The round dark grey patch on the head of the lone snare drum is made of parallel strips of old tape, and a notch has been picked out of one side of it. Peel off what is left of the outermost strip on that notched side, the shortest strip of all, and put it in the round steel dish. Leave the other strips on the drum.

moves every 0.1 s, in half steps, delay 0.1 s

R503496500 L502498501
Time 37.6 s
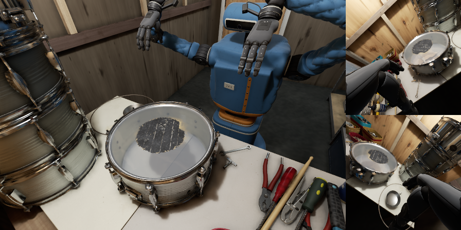C538 R473552454500600500444500417096t517487622i529606624m506607625r482607621e470557529 L562557387500600500556500583096t517513622i529394623m506393625r482393621e644534377

Rt507504501i500503499m500501500
R503498502t537526501i501512494m500509498r500504499 L504498501
R503498502t558556488i503527483m500525493r499513495
Rt551582468i504532476m500533487r497528485
Rt513589454i503524481m500530484r497530480
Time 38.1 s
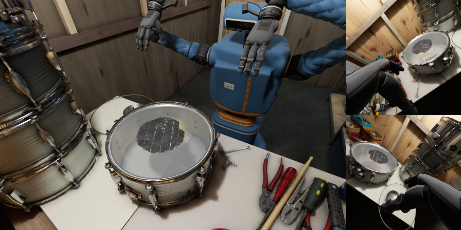C538 R473552454500600500444500417084t565522619i531622616m506624621r481615618e470557529 L562557387500600500556500583096t517513622i529394623m506393625r482393621e644534377

Rt484566462m500521484
Rt481532481i501506494m500510492r499509492
Rt490508496i500502498m500501498
Rt496493507i497478516m500473517r501489509
Rt491479512i494443528m500427516r505447521
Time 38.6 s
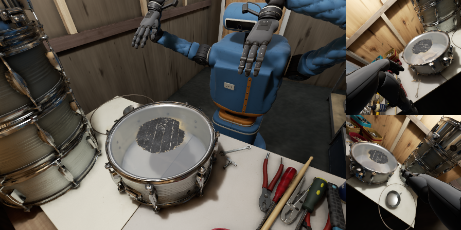C538 R473552454500600500444500417028t564599576i533639601m506648606r478642600e470557529 L562557387500600500556500583096t517513622i529394623m506393625r482393621e644534377

Rt480466511i492420521m500403481r508410498
Rt468457501i493431506m500424455r507415459
Rt471465495i496460497m500466456r503451451
Rt480477493r500487468
Rt490491495i500497499m500499494
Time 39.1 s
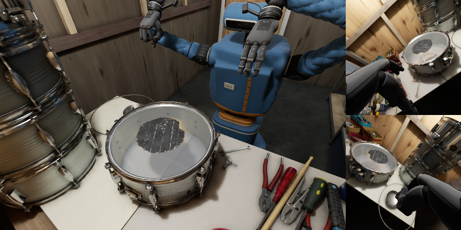C538 R473552454500600500444500417000t535551588i523545623m506544579r487540575e470557529 L562557387500600500556500583096t517513622i529394623m506393625r482393621e644534377

Rt492496496i500506502m500500498r500500495
Rt492496496r500500496 Lt507496501i500497499m500499500
Rt493496496i501510503 Lt537474501i501488494m500491498r500496499
Rt493496495i501511504r500500499 Lt558444488i503473483m500475493r499487495
Rt494496495i501513505 Lt551418468i504468476m500467487r497473485
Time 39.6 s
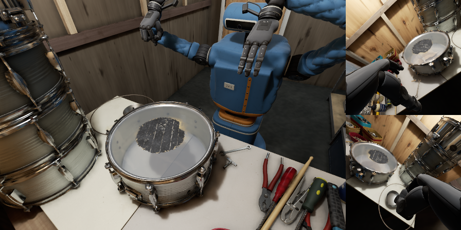C538 R473552454500600500444500417000t534546586i523538620m506544575r487540567e470557529 L562557387500600500556500583096t540500624i530388621m506388624r482391621e644534377

Rt494495496 Lt513411454i503476481m500470484r497470480
Rt494495496 Lt484434462m500479484
Rt494495496i501514505 Lt480468481i501494494m500490491r499491492
Rt495496497i501515506 Lt490492497i500498498m500498498r500497497
Rt495495496 Lt496507507i497522517m500527517r501510508
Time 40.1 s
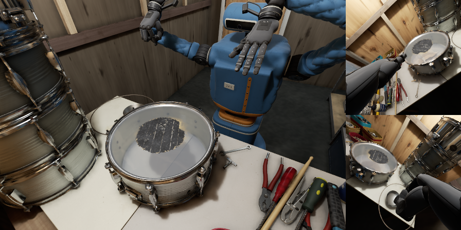C538 R473552454500600500444500417000t535544585i523536619m506544575r487540567e470557529 L562557387500600500556500583028t564400576i533361601m506350604r478359600e644534377

Lt492521512i494557528m500573517r505548520
Ri501516506 Lt480534511i492580521m500598482r508589501
Rt495495496 Lt468543501i493568506m500576455r507586463
Lt471535495m500534455r504552448
Rt498498499 Lt480523493i499516496
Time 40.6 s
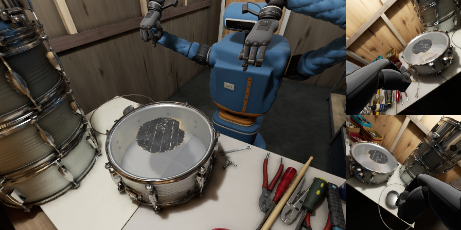C538 R473552454500600500444500417000t530541582i523547624m506544575r487540567e470557529 L562557387500600500556500583000t538439587i524443626m506454588r487455591e644534377

Rt498499499i500504501 Lt489511496
Rt498500499i500503501 Lt491504495i500496502r500500496
R508502476498496503500t498500499 L493502487499506502500t491504496i501492503
R515512438495492506500t498501499i500501500e491500460 L478510466498516503500t493502496
R519520413495488506500t498502499 L471518452499524504500i500501499
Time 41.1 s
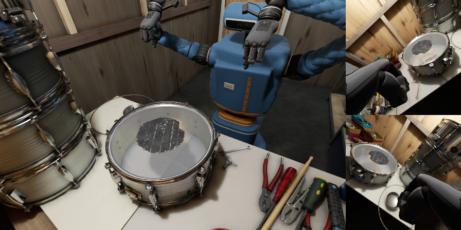C538 R473553451499600499446498416000t528541582i524548624m506544575r487540567e470557528 L560558385499600499559501581000t527457584i524452624m506456575r487460567e644535376

R521522407494488508500t497502499 L471518450499526504500i500499500
R523518412493488509500t499501499 L470516451498524503500t499498498
R522518413492486507500t500501499 L471514452496524505500i500498501
R520520412492486507500t500501499 L470516451498524506500
R519522411494488508500 L470518451498524506500t499498498e489532481
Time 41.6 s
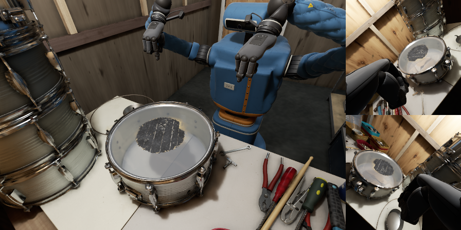C538 R478559425492599493457490410000t526542581i523546623m506544575r487540567e468555513 L550563371496600498576504565000t526458582i523453624m506456575r487460567e642544369

R519520411494488508500 L470516451496526505500i500501500e488532483
R520520412491488508500t500502499 L470516451496526505500t499499499i500501500e482532484
R520520412491488508500 L470516451499524504500t499499499e483530487
R520520412492488507500 L470516451499524504500e477532487
R520520412492488507500 L470518451496524505500
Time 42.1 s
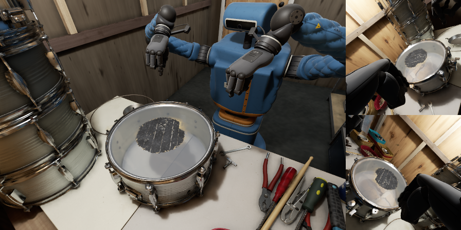C538 R481565401487598487467483407000t525542581i523546623m506544575r487540567e469554497 L542568358492600498588508546000t524457581i523453624m506456575r487460567e639552365

R519520413491486508500t500501499e516502437 L468518453496524505500
R519520413493486509500e519502439 L470514454496524505500
R519520413494488508500e525502436 L470514454496524505500
R519522411492488507500e526508434 L470518451499524504500
R519518411491488508500 L470518454499526504500
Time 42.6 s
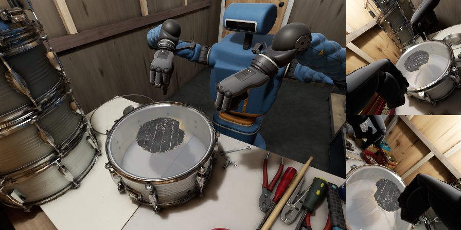C538 R486572373481596479482476405000t525542581i523546623m506544575r487540567e474555480 L531574343488599499597512522000t524457581i523453624m506456575r487460567e631560363

R520516415491488508500 L473512464496526505500
R519518413491488508500 L479514471496526505500
R518522415491486508500 L477526477498520503500
R518526418490482510500 L472540478498512503500
R519532423491482508500 L468548486499510502500
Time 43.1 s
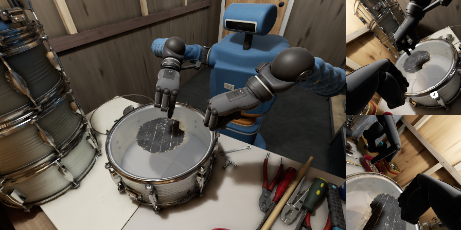C538 R490578348477593470497468405000t525542581i523546623m506544575r487540567e482559461 L523581333484599501599516501000t524457581i523453624m506456575r487460567e617566365

R521540427493484502500 L472550496499510502500
R518544443493486499500 L479544504499508502500
R517540462493488499500 L486536505499504502500
R511526483494492501500 L492520507499504502500
R505510496 L499506507
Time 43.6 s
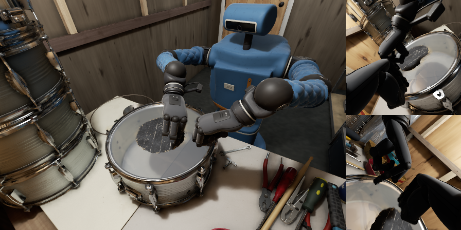C538 R495590331480590462510463408000t525542581i523546623m506544575r487540567e490568449 L516593332483599502598517493000t524457581i523453624m506456575r487460567e609572367

hold
hold
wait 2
R502496504
R504494505 L504496508
R502494507
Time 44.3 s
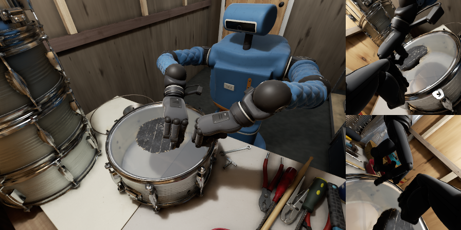C538 R495591331480590461511462408000t525542581i523546623m506544575r487540567e490569448 L516593332483598502598517492000t524457581i523453624m506456575r487460567e608573367

L505496506
hold
hold
L503498502
L503502502
L502508504
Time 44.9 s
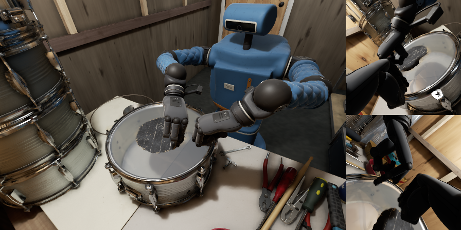C538 R495590331480590461511462408000t525542581i523546624m506544575r487540567e490569449 L516593332483598502598517492000t524457581i523453624m506456575r487460567e609573367

L504510505
L504510505
L503512502
L502512504
L502516504
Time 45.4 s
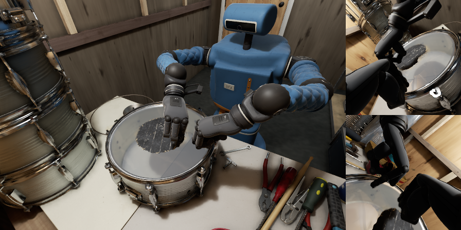C538 R495590332480590461511462408000t525542581i523546624m506544575r487540567e490569449 L516596332482598502598518493000t524457581i523453624m506456575r487460567e610575366

L502520504
L502524504
L502526504
R502498501
Li500499500
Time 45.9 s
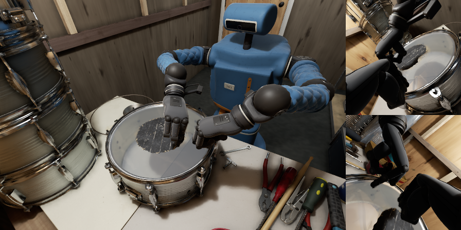C538 R495590332480590461511462408000t525542581i523547624m506544575r487540567e490569448 L516596332481598502598519493000t524457581i523453624m506456575r487460567e611576366

hold
hold
R502504504 Li500498501
R502512507 L502528504
R499518507503500500500
R501516506 Li500499500
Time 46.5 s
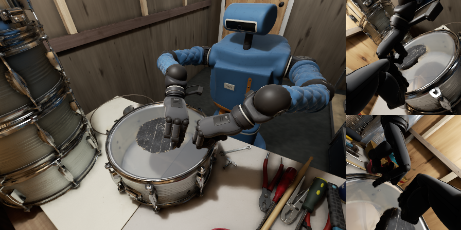C538 R495592332480590461511462408000t525542581i523547624m506544575r487540567e489570449 L516596332480598502598520493000t524457581i523453624m506456575r487460567e611576365

R502508504
R500500503
Li500498501
Li500496501
Li500497501
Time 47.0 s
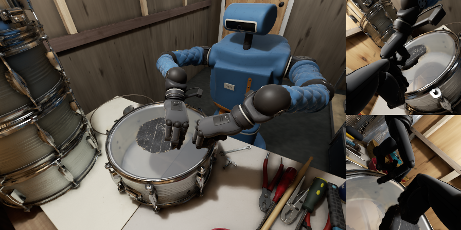C538 R495595333480590462511463408000t525542581i523547624m506544575r487540567e489571449 L516596332480598502598520493000t524456581i523453624m506456575r487460567e611576366

Li500499500
hold
R500496500
hold
hold
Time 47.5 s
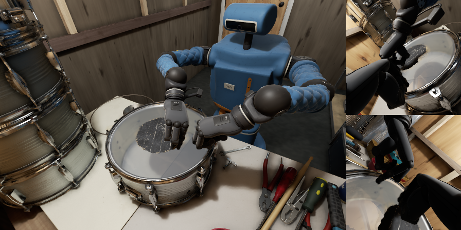C538 R495594332480590462511463408000t525542581i523547624m506544575r487540567e489571449 L516596332480598502598520493000t524457581i523453623m506456575r487460567e611576365

L502530504
hold
R500502503
R500508503
R499512502
R500512500
R499514502 Li500498501
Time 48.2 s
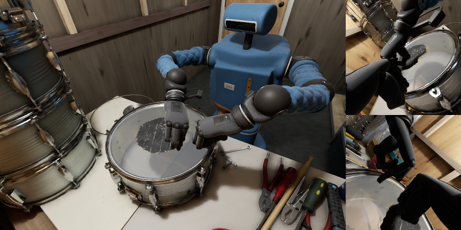C538 R495595332480590462511463408000t525542581i523547624m506544575r487540567e489571449 L516596332480598502598520493000t524457581i523453623m506456575r487460567e611576365

R499520502
R499526504i500502501 Li500498500
R497532513 Li500498500
R498538519
R497542520t499501499i500497499 L499532504
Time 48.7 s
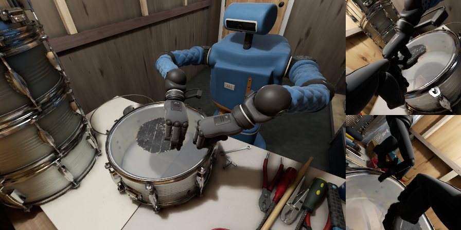C538 R495596334480589459511461409000t525543581i524553626m506544575r487540567e487572451 L517596332480598502598520493000t524457581i524453624m506456575r487460567e611576365

R497544520i499492498 Li500498500
R497546523t498501500i499487496 Li500498500
R497546523i499483495
R496548525i498480495 Li500497500
R496550528i498476493
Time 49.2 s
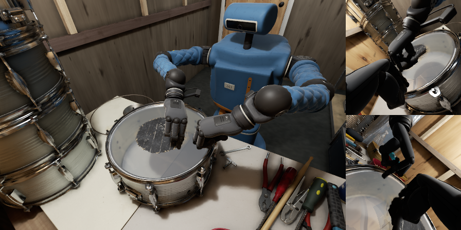C538 R495597339481588457510458410000t523544581i525565628m506544575r487540567e482573455 L517596332480598502598520493000t524457581i523453624m506456575r487460567e611576365

R495550529 L500532503i500497500
R496548525i497465490 Li500496501
R495548519i497462489
Ri496457486 Li500495501
Ri496456486
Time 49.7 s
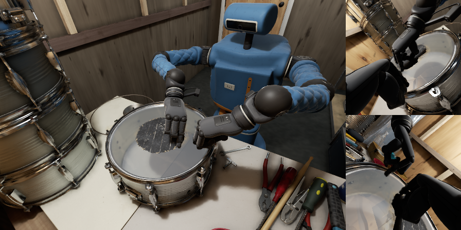C538 R495598342481588456510458410000t523544581i526573629m506544575r487540567e479573459 L517596332480598502598520493000t524457581i524452624m506456575r487460567e611576365

Ri496452483 Li500495501
Ri496451482 L499532504499500494500i501494501
R495546509i496449480
R496542505i496447479 Li501494501
R497536500 Li501493501
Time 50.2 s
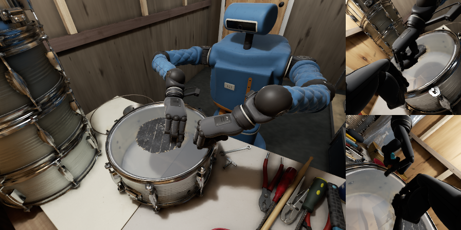C538 R495598342481588456510458410000t523544581i526571629m506544575r487540567e479573459 L517596332480598502598520493000t524457581i524452624m506456575r487460567e611577365

R497534498i496449478
R495532496
R495530496 Li501492502
R494528498i497460479
R493526499i497464479
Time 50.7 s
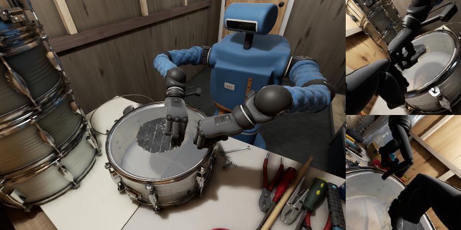C538 R496596339481589458511459409000t523544581i524554626m506544575r487540567e482572456 L517596332480598502598520493000t524457581i524452624m506456575r487460567e611577365

R493522502
R492520507 Li501492502
R494516505i498477482 Li501491502
R495512504i499481485 Li501491502
R494506501506502499500i499484487 L496532505
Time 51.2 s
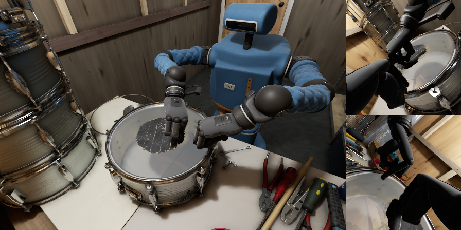C538 R495595338481590461511462408000t523542581i522533616m506544575r487540567e483571454 L517596332480598502598520493000t524457581i524452624m506456575r487460567e611577365

R496498499515508497500t501502499i499487491 Li501490502
R497488498525514494500 Li501490502
R501480496528516494500i500500501 L499532504i501489502
R500478497528516494500i500505503
R501484498525514494500t500501500i501507503 Li501489502
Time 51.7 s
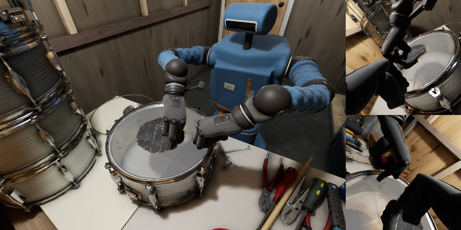C538 R495593338482596480499480402000t523541581i523538620m506544575r487540567e491567448 L517596332480598502598520493000t524457581i524452624m506456575r487460567e611576365

R502488501516510495500i501507503e559480470 Li501489502
Rt500502499i500504502e531484486 Li501488502
hold
Ri500502501
hold
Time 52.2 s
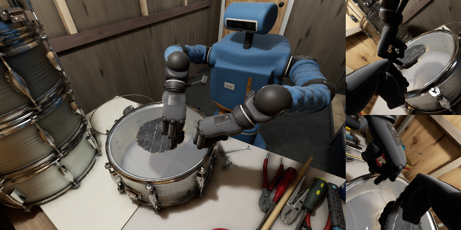C538 R495591338485598491493490401000t523543581i523546624m506544575r487540567e502562442 L517596332480598502598520493000t524457581i524451624m506456575r487460567e611576366

hold
Li501488502
R498502503
R498504503
R498504503 Li501488503
Li501487503
hold
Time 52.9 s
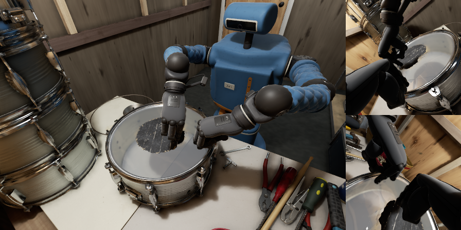C538 R495591338485598491493490401000t523544581i524548624m506544575r487540567e501562442 L517596332480598502598520493000t524457581i524451624m506456575r487460567e611576366

Li501486503
R500502500494496501500
R501506498485488506500
R501510496477484510500
R502512497474482510500
R504512495474480510500
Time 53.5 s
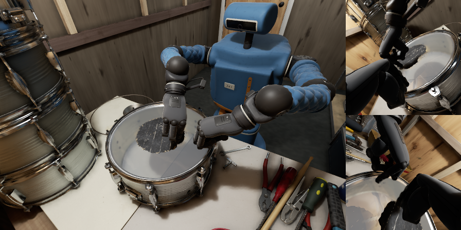C538 R495593337481596480501480402000t523544581i524548624m506544575r487540567e495564446 L517596332480598502598520493000t524456581i524451624m506456575r487460567e611576366

R502512494474480510500
R501510496479484507500
hold
hold
hold
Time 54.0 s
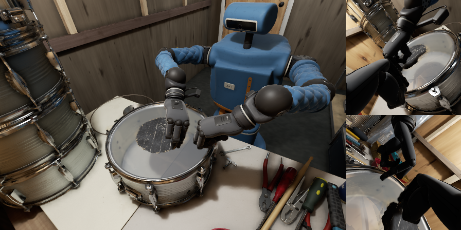C538 R495595335478589459517462409000t523544581i524548624m506544575r487540567e487568452 L517596332480598502598520493000t524456581i524451624m506456575r487460567e611576366

Li501486503
R500502503
R500508503
R499512502
R499516502
R499522502
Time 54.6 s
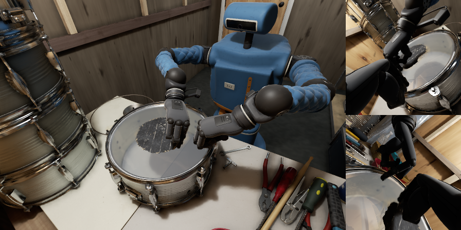C538 R495595335478588459517462409000t523544581i524548624m506544575r487540567e487568452 L517596332480598502598520493000t524456581i524451624m506456575r487460567e611576366

R499528502i500499500
R496534505
R496540512i500498499
R494544518i500496499
R494546521i500495499
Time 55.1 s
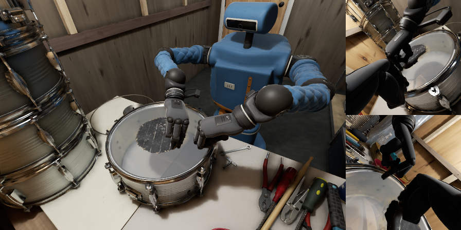C538 R495596337479588457517460410000t523544580i524554626m506544575r487540567e485568454 L517596332480598502598520493000t524456581i524450625m506456575r487460567e611576366

R494548521
R494548524i499488497
R493548525i499484496
R495548526i498479495
R494548528i498473493 Li501487503
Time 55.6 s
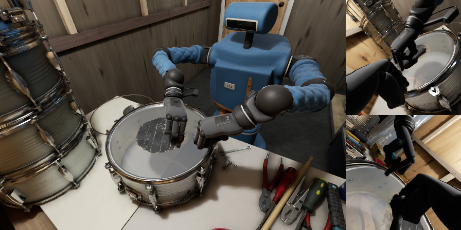C538 R494597341479587455516458411000t523544580i525568628m506544575r487540567e480569459 L517596332480598502598520493000t524456581i524450625m506456575r487460567e611576366

R492548529i497470492
R493548525i497463490
Ri496459489 Li501488502
Ri496453486 L495532504
Ri496451485
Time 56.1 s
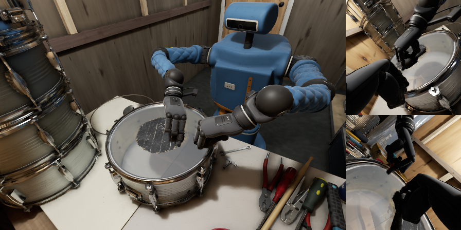C538 R494598344479586454516457411000t523544580i526577629m506544575r487540567e478569462 L517596332480598502598520493000t524456581i524450625m506456575r487460567e611576366

Ri496448482
R496540512
R497534508i495446481
R496530502
R497526498
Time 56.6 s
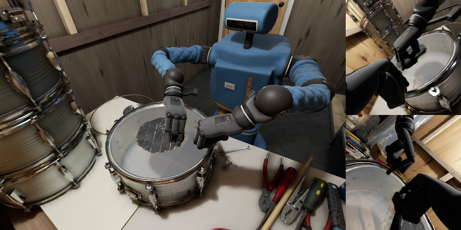C538 R494598343479587455516458411000t523544580i526573629m506544575r487540567e478569462 L517596332480598502598520493000t524456581i524451624m506456575r487460567e611576366

R497522498
R494522498
R494520498i497465483
R493516499i497467482
R492512504i498470482 L496532505
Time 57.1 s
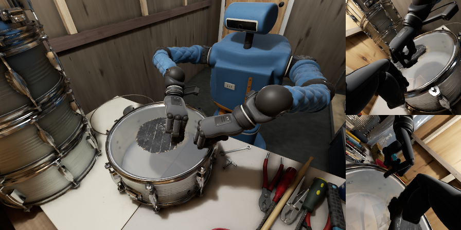C538 R495595340479588457517460410000t523544581i523547624m506544575r487540567e481568458 L517596332480598502598520493000t524456581i524451625m506456575r487460567e611576366

R492506507 Li501488502
R496502505
R498498503i499485489
R497490500507506498500i499484488 L496532505
R497482498515514494500i500494497
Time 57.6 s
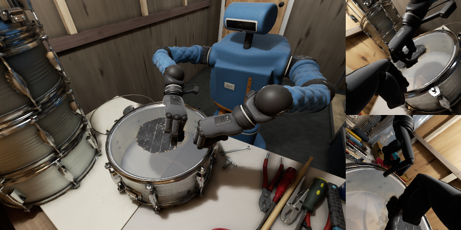C538 R494595341478589460516463408000t523541581i522533617m506544575r487540567e482567458 L517596332480598502598520493000t524456581i524451624m506456575r487460567e611576366

R501480496522518492500i500505503
R500482497526520490500i501507504
R500480497526522490500t501502499i500502501
R500480497525522491500i500501501
R501486498521516493500t501502499i500502501
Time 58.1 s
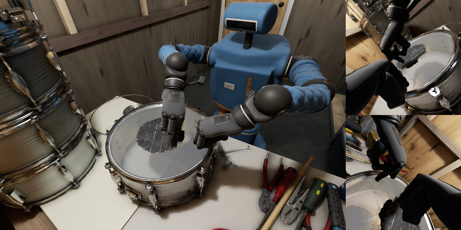C538 R494590340482597484496483402000t523542581i523544623m506544575r487540567e493561449 L517596332480598502598520493000t524456581i524451624m506456575r487460567e611576366

Ri500502501
Ri500502501
R495500504
hold
R499500502
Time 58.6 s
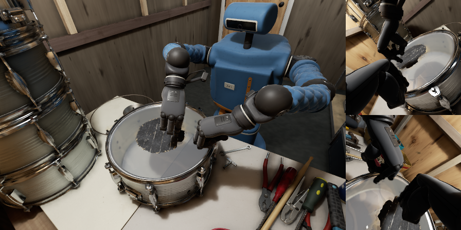C538 R494588340484598492491490401000t524544581i524547624m506544575r487540567e500560444 L517596332480598502598520493000t524456581i524451624m506456575r487460567e611576365

R500502500498500499500
R501510498489494494500
R502518497480488490500
R500522497475484486500
R502522497475484486500
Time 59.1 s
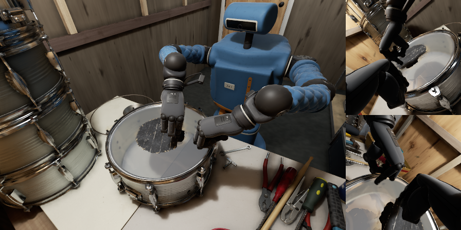C538 R495591339489598481496480402000t524544580i524548624m506544575r487540567e495562447 L517596332480598502598520493000t524456581i524451624m506456575r487460567e611576366

R504520495475486486500
R504518495477486487500
R501512498486490492500
hold
R502500501498500499500 Li501487503
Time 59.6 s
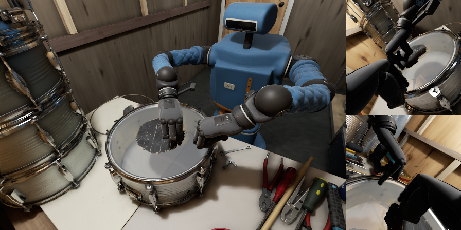C538 R496595337502593463504463407000t524544580i524548624m506544575r487540567e484571453 L517596332480598502598520493000t524456581i524451624m506456575r487460567e611576366

hold
hold
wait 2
R500500500
R500498500
hold
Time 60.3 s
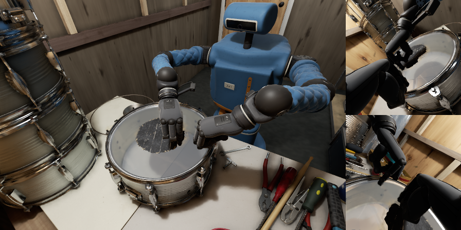C538 R496595337502593462504462407000t524544580i524548624m506544575r487540567e484572454 L517596332480598502598520493000t524456581i524451624m506456575r487460567e611576366

Li501486503
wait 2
R500502500
R500508500
R500514503
R499514504
R499520502
